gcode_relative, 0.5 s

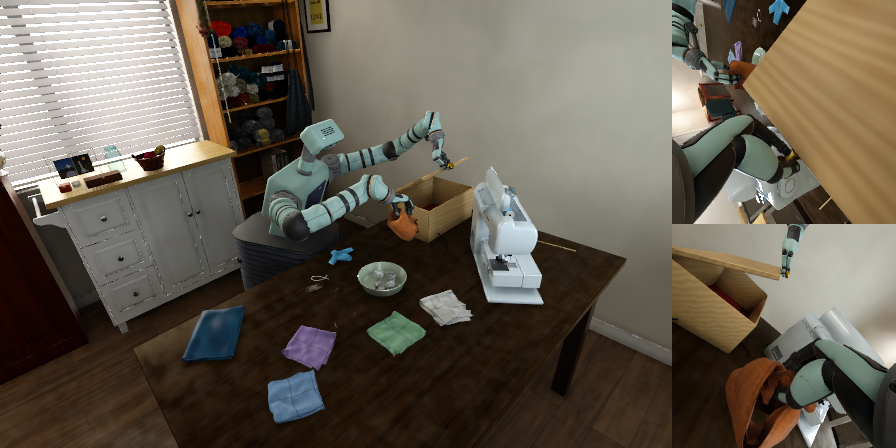R 600 -131 216, 15 15 -98, 69 69 21, 6, tips 10 31 103, 17 49 104, 4 51 105. L 704 214 292, 65 15 -75, 19 92 35, 1, tips 13 -30 104, 13 -51 106, 5 -37 56. Base. Camera 890 -1321 845, -38 80 -47, 92 39 -8

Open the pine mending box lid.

T1 G91 G1 X0.0 Y0.0 Z0.0 A0.0 B0.0 C0.0 S0.0
T2 G91 G1 X-27.1 Y13.7 Z34.4 A-4.1 B-4.5 C2.0 S0.2
